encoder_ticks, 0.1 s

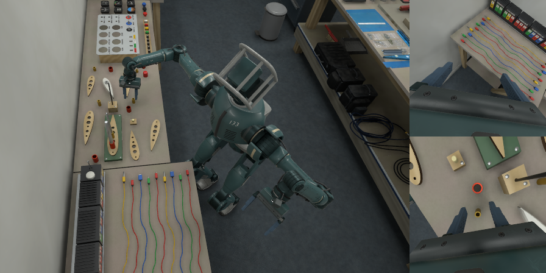R joints 107 106 -101 101 -83 87 -53, 318 -543 73, 18 17 -97, 74 -67 2, 51. L joints 149 99 -100 122 -89 97 23, 361 439 305, 67 0 -74, 0 -100 0, 110. Torso joints 294. Base. Camera 838 532 1357, -44 -39 -81, -76 64 11
3265,3258,896,3198,1103,3033,1450,51,3739,3174,915,3436,1039,3151,2312,110,294,0,0,2048

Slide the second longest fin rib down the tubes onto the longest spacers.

3281,3247,876,3118,1033,3091,1338,51,3739,3176,914,3437,1038,3150,2312,110,295,0,0,2048
